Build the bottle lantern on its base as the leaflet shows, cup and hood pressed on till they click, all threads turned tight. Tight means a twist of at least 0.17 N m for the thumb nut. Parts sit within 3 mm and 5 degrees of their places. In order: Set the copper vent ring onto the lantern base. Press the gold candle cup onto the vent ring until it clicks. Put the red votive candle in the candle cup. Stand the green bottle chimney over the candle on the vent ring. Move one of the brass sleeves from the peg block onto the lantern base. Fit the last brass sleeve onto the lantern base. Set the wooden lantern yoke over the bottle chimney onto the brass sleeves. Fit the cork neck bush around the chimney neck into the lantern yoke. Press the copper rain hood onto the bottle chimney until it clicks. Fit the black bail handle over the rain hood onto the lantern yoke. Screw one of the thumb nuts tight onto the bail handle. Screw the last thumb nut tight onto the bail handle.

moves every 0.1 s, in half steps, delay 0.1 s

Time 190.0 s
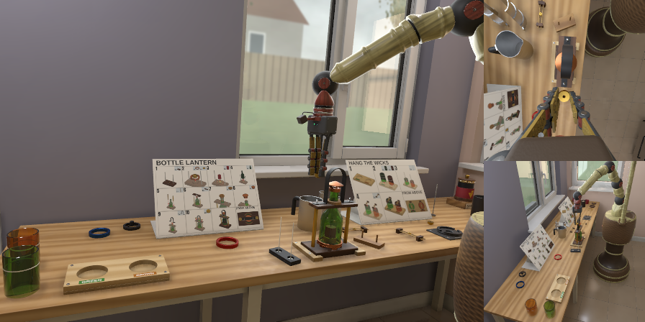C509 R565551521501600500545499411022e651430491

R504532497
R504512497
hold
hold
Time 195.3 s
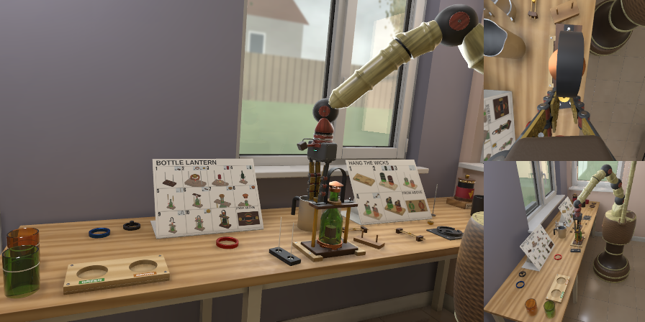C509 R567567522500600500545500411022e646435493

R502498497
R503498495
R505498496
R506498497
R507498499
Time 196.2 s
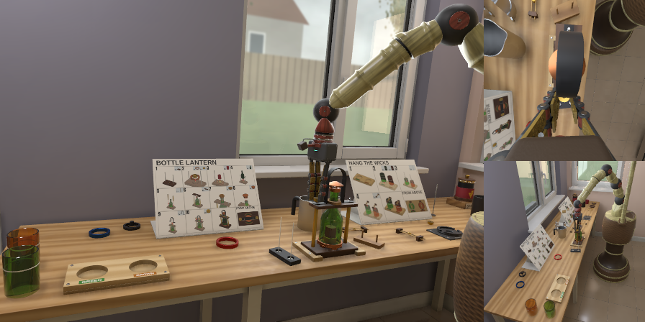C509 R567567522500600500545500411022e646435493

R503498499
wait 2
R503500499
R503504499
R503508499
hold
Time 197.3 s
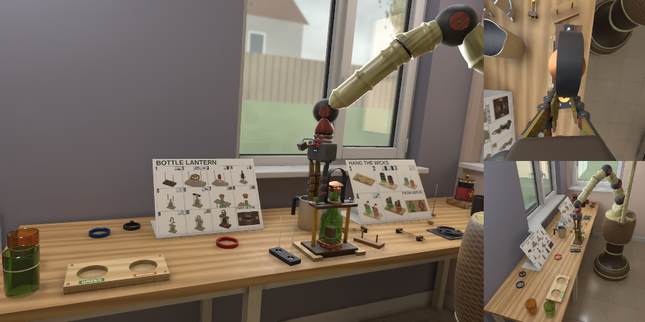C509 R567568522500600500545500411022e645435493

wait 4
R503498499
R503500499
R503504499
R503506499
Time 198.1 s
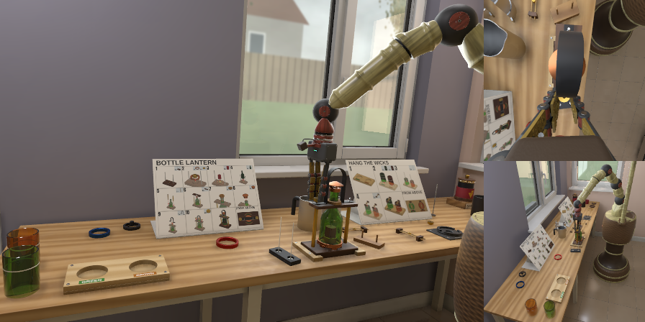C509 R567568522500600500545500411022e646435493

R503508499
hold
hold
R503504502
R503500504
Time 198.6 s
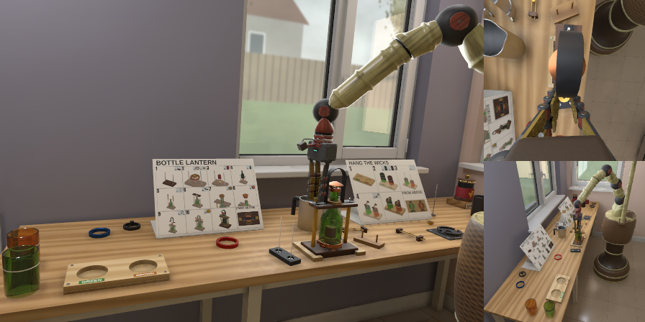C509 R567568522500600500545500411022e645435493

R499498502
R498498499
R500500496
R501500494
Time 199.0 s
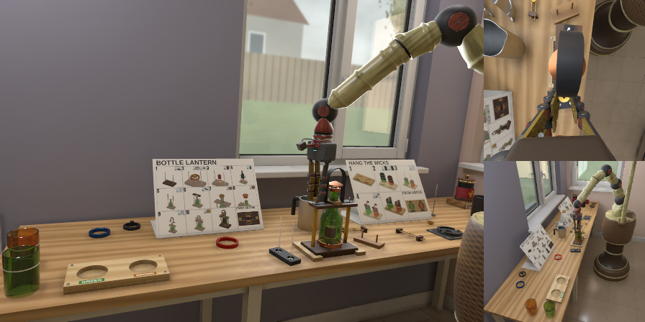C509 R567568522500600500545500411022e645435493

R504498493
R506498494
R509498496
R510498499
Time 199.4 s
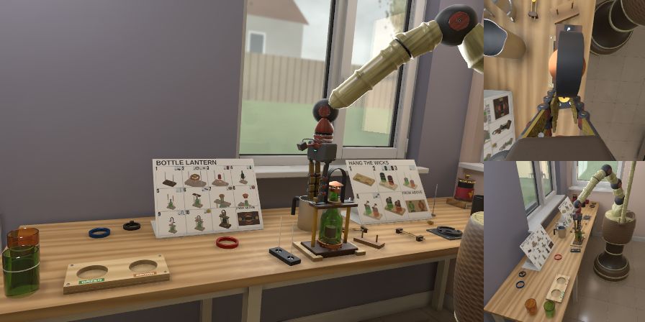C509 R567568522500600500545500411022e646435493

R509498500
R507498504
R504498505
R503498504
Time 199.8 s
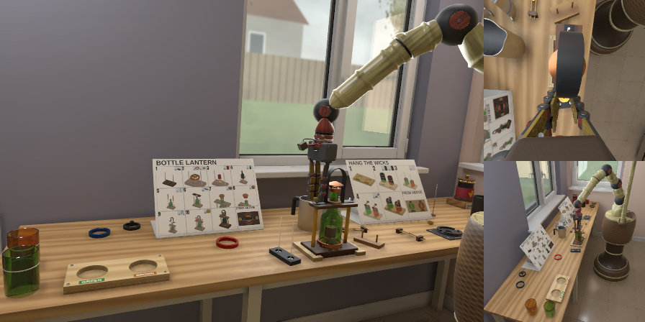C509 R567568522500600500545500411022e646435493

R502498501
R504498497
hold
hold
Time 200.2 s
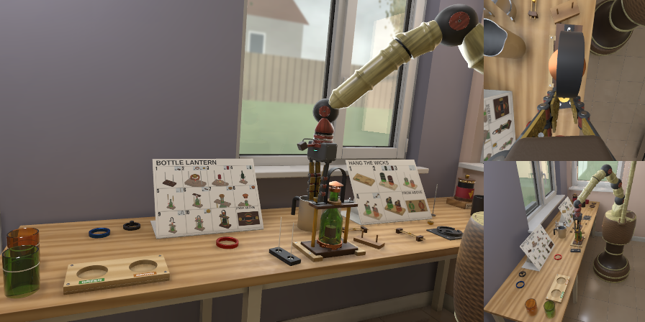C509 R567568522500600500545500411022e646435493

R504500497
R503504499
R504506500
R504508500
hold
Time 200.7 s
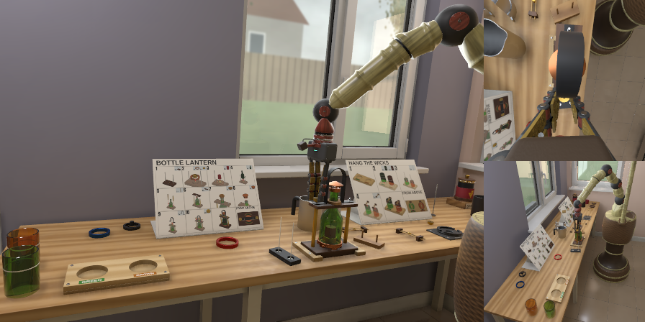C509 R567568522500600500545500411022e646435493

hold
hold
R503506499
hold
R503508499
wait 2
R503504499500516500500
R503498499500532500500
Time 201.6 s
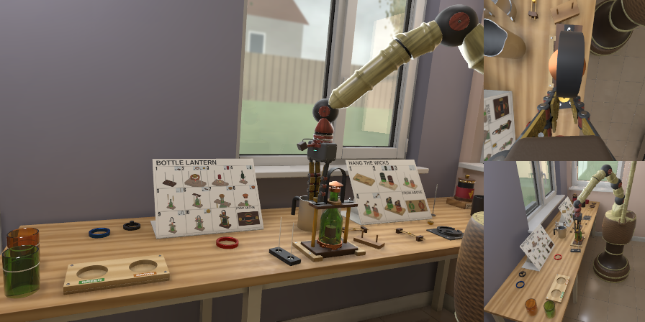C509 R567568522500600500545500411022e645435494

R503498499500540500500
R503498499500540500500
R503498499500540500500
R503498499500538500510
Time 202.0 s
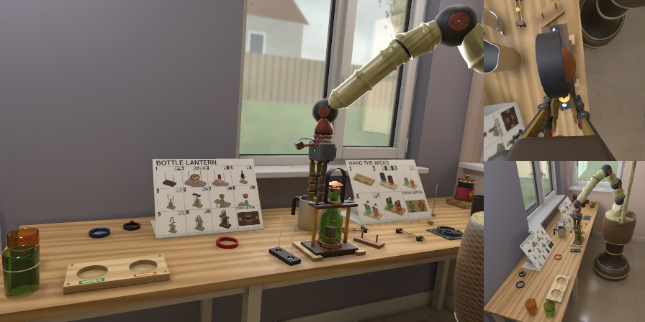C509 R567568522500600500522500402022e645435493

R503498499500524500507
R503498499500510500500
hold
hold
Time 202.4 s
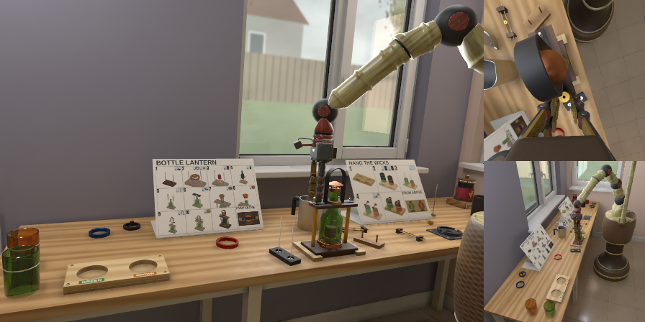C509 R567568522501600500504500400026e645436493

R504494497
R504494497500492500500
R504494497500454500500
R503496499500410500500
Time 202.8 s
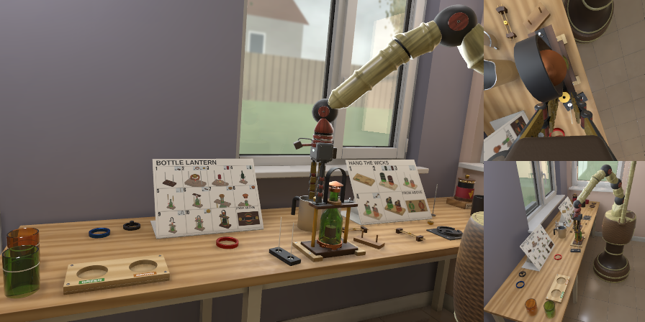C509 R567568522501600500509500400029e646435493

R503496499502388501500
R503496499502386501500
R503494499500386500500
R503496499500394500490
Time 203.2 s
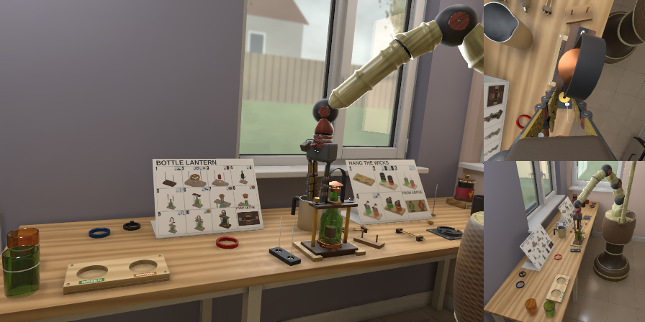C509 R567568522500600500570500428029e646435493

R503498499500430500500
R503498499500470500500
hold
hold
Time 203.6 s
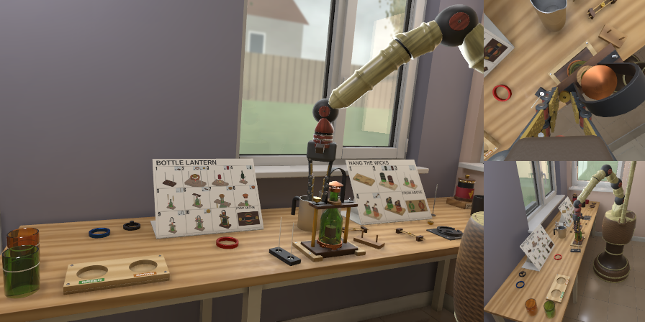C509 R567568522500600500596500473024e646435493

hold
R501496498500500500495
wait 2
R501496498499546502500
R501496498499594502500
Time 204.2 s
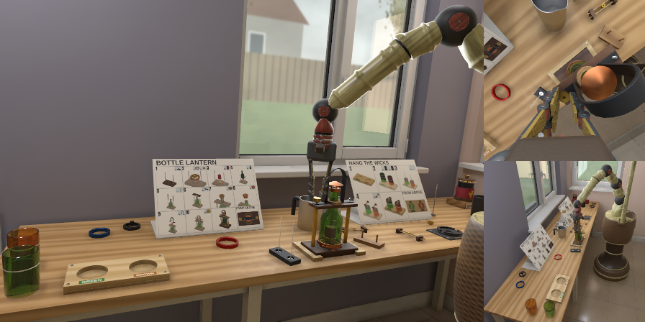C509 R567568522501600500596499473023e646435493

R501496498500616500500
R501496498500618500500
R501496498500616500500
R501496498501608503510
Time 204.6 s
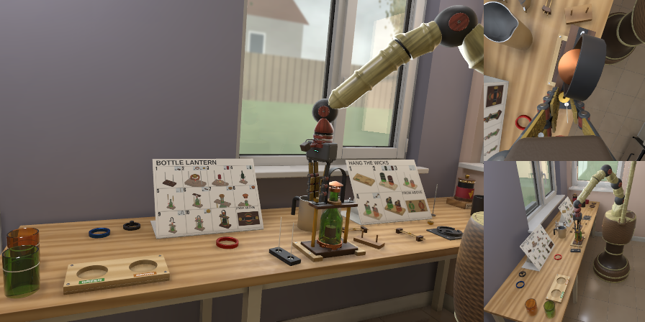C509 R567568522501600500554499416023e646436493

R501496498501568503506
R503496499500518500500
R503496499500458500500
R503496499500412500500
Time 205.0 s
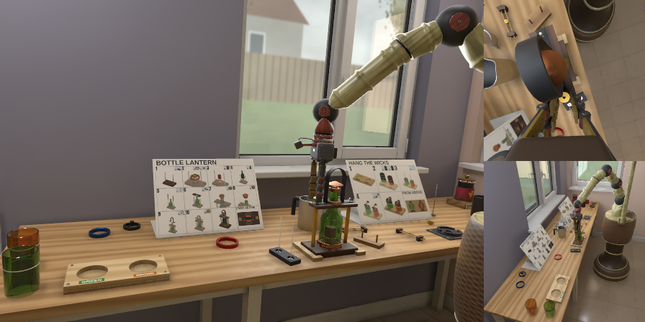C509 R567568522500600500507500400027e646436493

R503496499500390500500
R503496499500386500500
R503496499500386500500
R503496499500394500490
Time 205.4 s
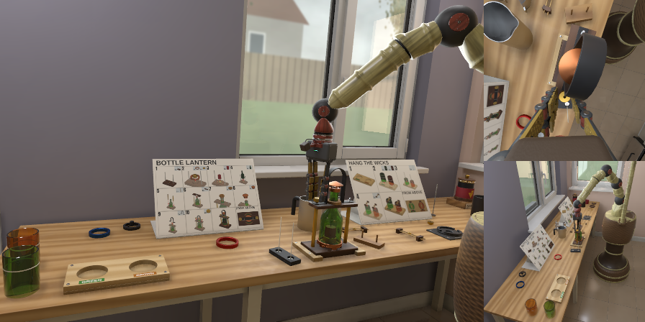C509 R567568522500600500570500428029e646436493

R504496497500430500500
R503496499502478501500
R500496500502540501500
R500496500499588502500
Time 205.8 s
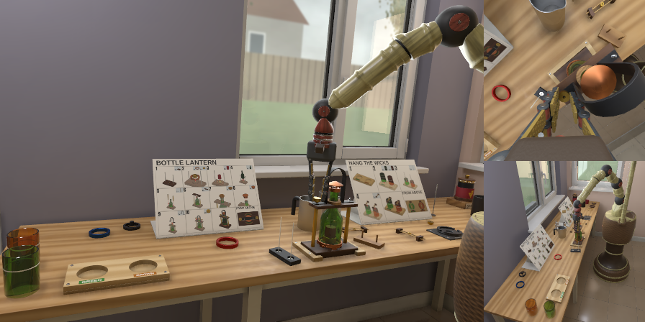C509 R567568522501600500596499471023e646436493

R502496501499612502496
R502496501500618500500
R503496499500620500500
R503496499502612501510
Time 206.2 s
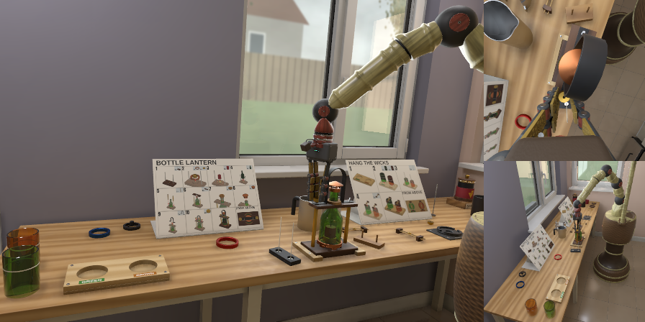C509 R567568522500600499554499416023e646436493

R503496499502570501506
R503496499500516500500
R503496499500456500500
R503496499500412500500
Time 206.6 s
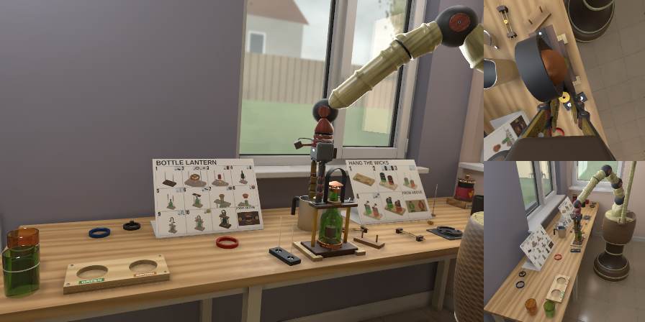C509 R567568522500600500507500400023e646436493

R503496499502390501500
R504496497500386500500
R504496497500386500500
R503496499500394500490
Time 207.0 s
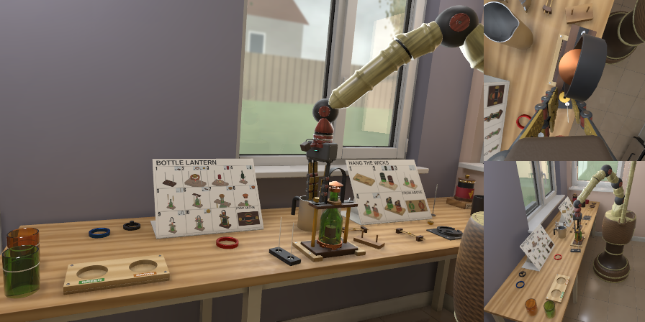C509 R567568522500600500570500428029e646436493

R503496499500430500500
R503496499500478500500
R500496500500540500500
R501496498500588500500
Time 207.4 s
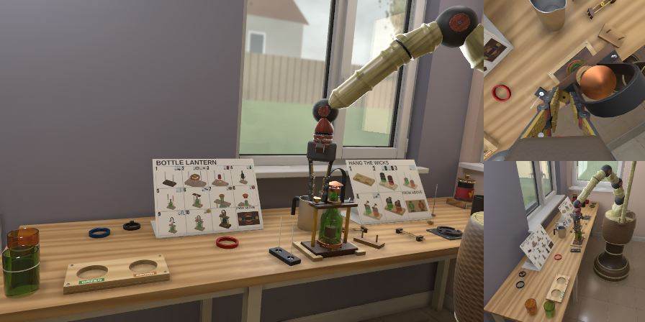C509 R567568522500600500596499471023e646436493

R501496498502612501495
R501496498502618501500
R501496498499618502500
R503496499499608502510
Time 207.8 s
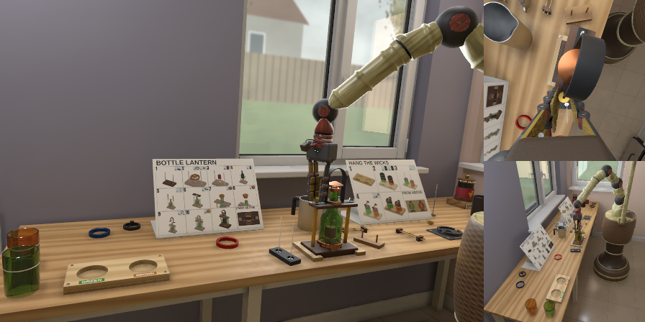C509 R567568522501600500554500416023e646436493

R503496499502568501506
R503496499502518501500
R503496499500458500500
R503496499500412500500
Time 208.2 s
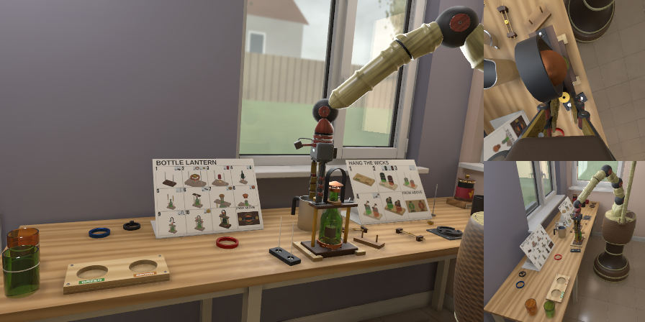C509 R567568522500600500507500400023e646436493

R503498499500390500500
R503498499500386500500
R504496497500386500500
R504496497500394500490
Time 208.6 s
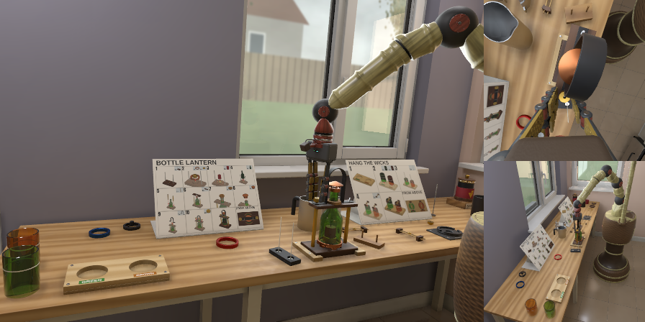C509 R567568522500600500569500428029e646436493

R503496499500430500500
R503496499500470500500
hold
hold
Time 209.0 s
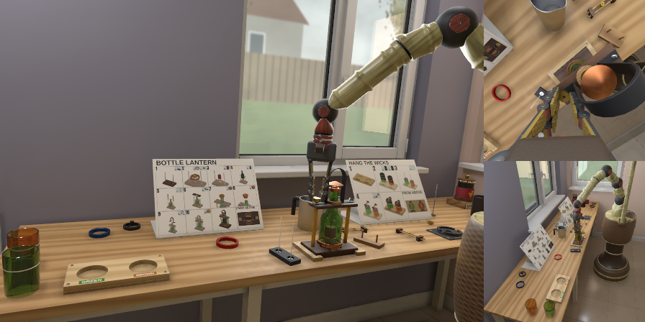C509 R567568522500600500596499472023e646436493

R502496501502546501496
R502496501502592501500
R503496499500616500500
R503496499499618502500
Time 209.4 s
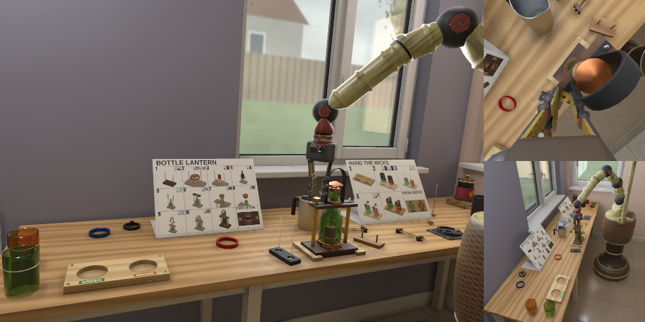C509 R567568522500600500583500445023e646436493

R503496499500616500500
R503496499500608500510
R503496499500568500506
R503496499500518500500
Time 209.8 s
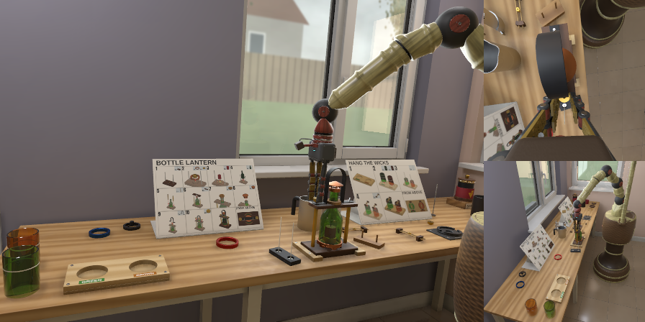C509 R567568522500600500517500401023e646437493

R503496499500456500500
R503496499502412501500
R503496499502390501500
R504496497500386500500
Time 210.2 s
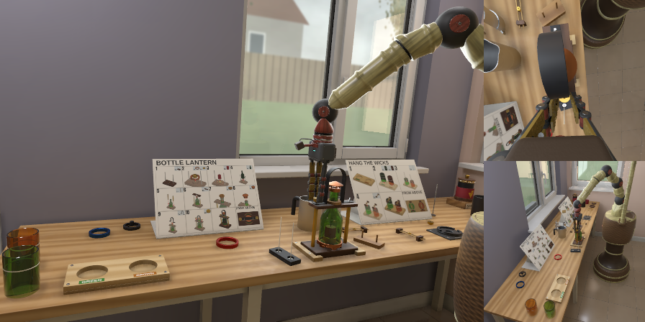C509 R567568522500600500536500407029e647436493

R504496497501386498500
R503496499500394500490
R503496499500430500500
R503496499500478500500
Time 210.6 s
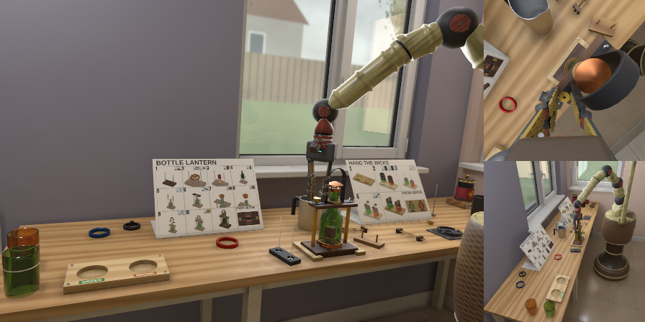C509 R567568522500600500592500460026e647437493

R500496500500540500500
R501496498500588500500
R501496498502612501495
R501496498502618501500
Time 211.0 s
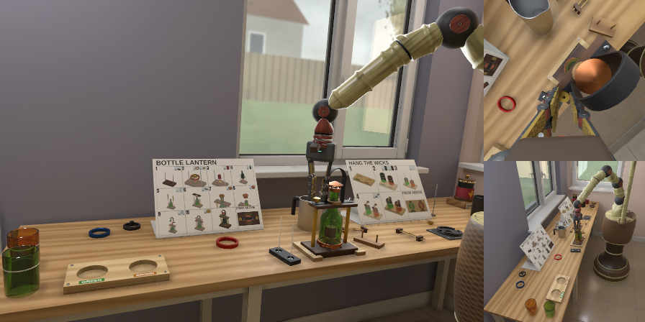C509 R567568522501600500584499445023e646437493

R503496499499618502500
R503496499499610502510
R503496499502568501506
R503496499502516501500
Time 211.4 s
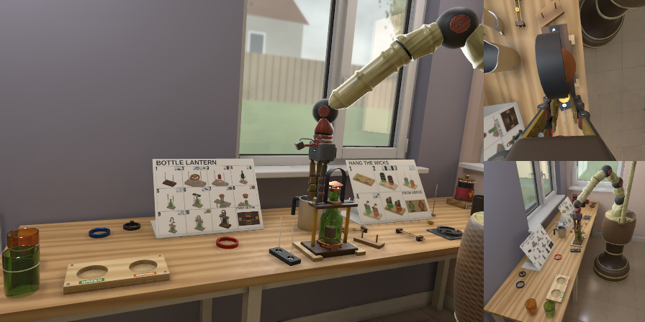C509 R567568522500600499516499401023e647437493

R503496499500456500500
R503496499500412500500
R503496499500392500500
R503496499500388500500
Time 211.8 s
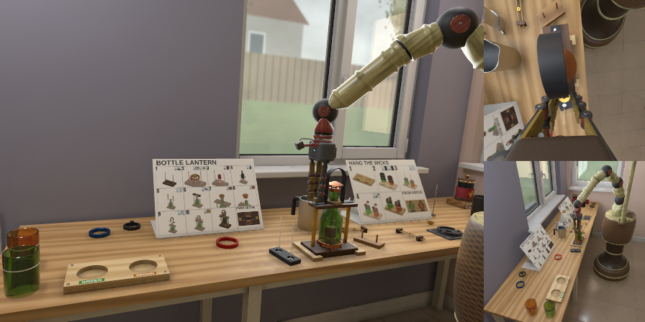C509 R567568522500600500545500411029e647437493

R503496499500386500500
R504498497502394501490
R504496497502430501500
R504496497500476500500
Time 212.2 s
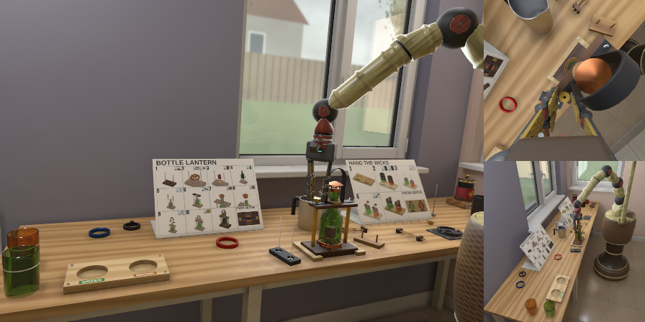C509 R567568522500600500592500460029e647437493

R503496499500538500500
R503498499500588500500
R503496499500612500500
R503496499500616500500
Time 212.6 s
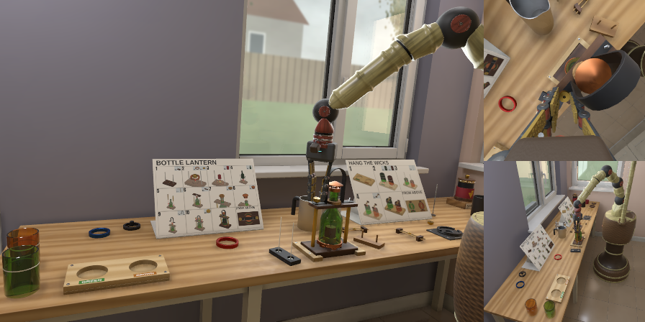C509 R567568522500600500583500445023e647437493

R503496499499618502495
R503496499499610502510
R503496499500568500506
R504496497500516500500
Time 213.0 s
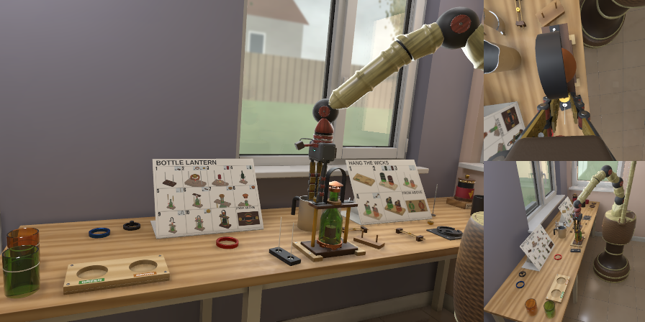C509 R567568522500600500516500401023e647437493

R504496497500458500500
R504496497500414500500
R501496498500390500500
R501496498500386500500
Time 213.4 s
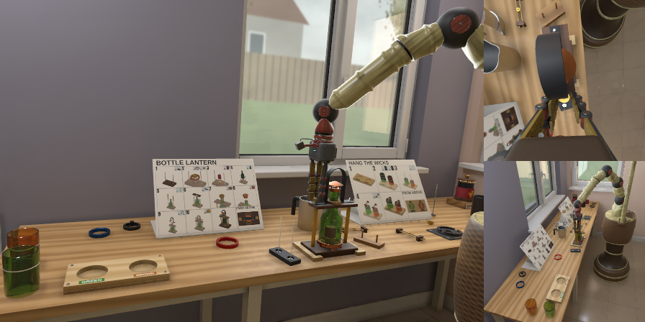C509 R567568522500600500545500410029e647437493

R503496499500386500500
R503496499500394500490
R503496499500430500500
R503496499500470500500
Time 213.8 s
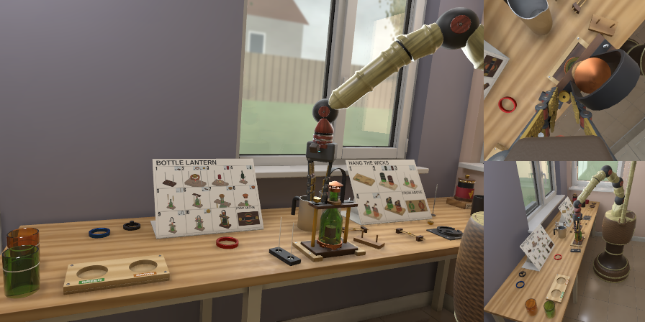C509 R567568522500600500592500460026e647437493

hold
hold
R502496501502546501495
R502496501502592501500
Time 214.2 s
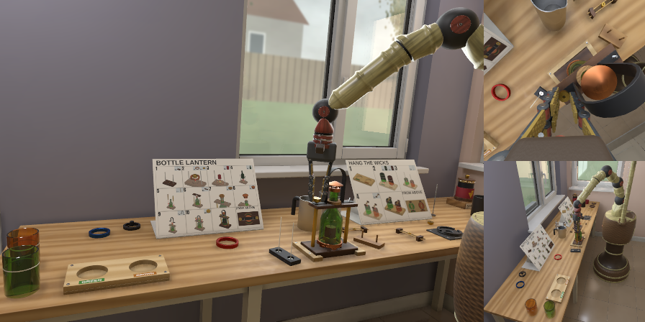C509 R567568522501600499596499473023e647437493

R501496498500614500500
R501496498499616502500
R503496499499616502500
R503496499502610501510
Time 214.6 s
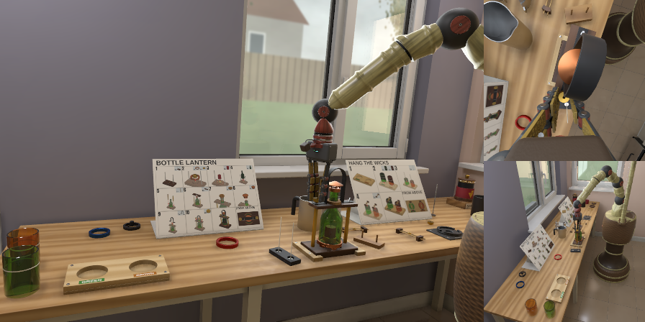C509 R567568522501600500554499416023e647437493

R503496499500570500506
R503496499500518500500
R503496499500456500500
R504496497502412501500
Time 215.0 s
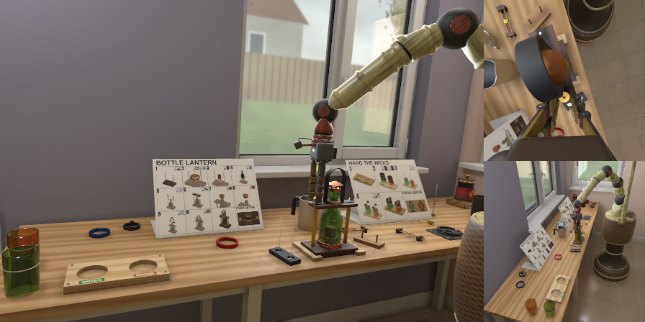C509 R567568522500600499507499400029e647437493

R504496497502390501500
R504496497500386500500
R503498499500386500500
R503498499500394500490
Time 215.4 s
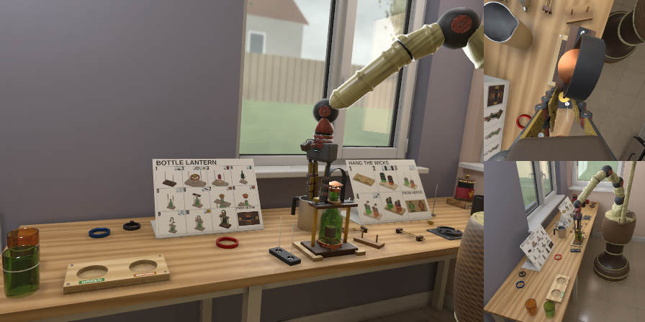C509 R567568522500600500570500428029e647437493

R503496499500430500500
R503496499500478500500
R501496498500540500500
R501496498500588500500
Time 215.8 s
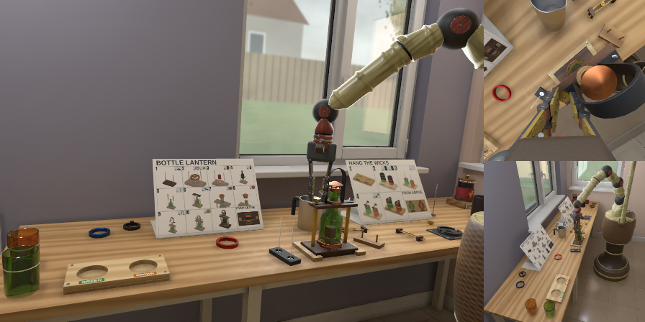C509 R567568522500600500596500471023e647437493

R501496498500612500495
R501496498500616500500
R501496498500616500500
R501496498500610500510
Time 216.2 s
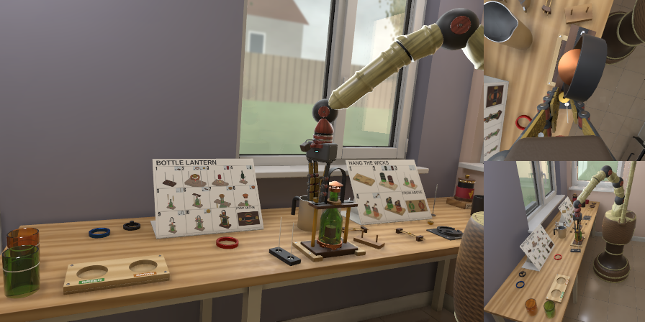C509 R567568522501600500554499416023e647438493

R503496499502570501506
hold
hold
hold
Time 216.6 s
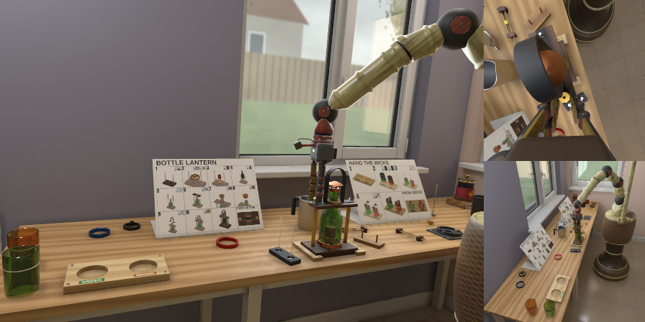C509 R567568522501600500505500400024e647438493

hold
R504496497499490502500
R504496497499454502500
R503496499500414500500
